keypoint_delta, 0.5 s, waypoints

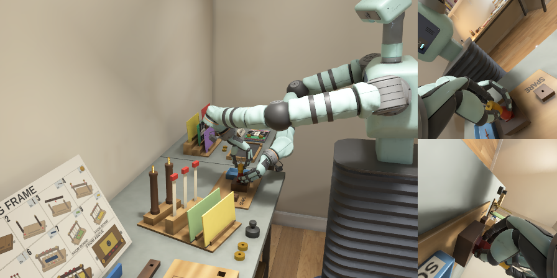R 127 645 1386, -88 46 9, -10 0 -100, 18, tips 14 22 104, 17 53 106, 3 53 107. L 121 592 1387, 1 100 2, -99 1 15, 17, tips 14 -22 105, 17 -52 107, 3 -51 106. Base. Camera 695, 0 33 94, 100 0 0

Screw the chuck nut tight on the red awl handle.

R500504500499502486502502514t504528490i500489496m501486494 L499500503525499509468500480t497485497i500505499m501505498 B500500500
